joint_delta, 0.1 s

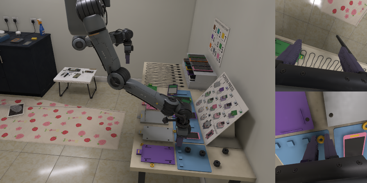R joints 17 10 23 57 -10 -76 -6, 477 -458 31, 0 0 -100, 18 98 0, 19. L joints -32 -1 9 134 16 -103 -23, 239 311 195, 0 0 -100, 0 100 0, 94. Torso joints 620. Base. Camera 152 -1236 828, 10 85 -52, 99 -10 3

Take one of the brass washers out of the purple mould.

R505503496480503515499492 B500500500
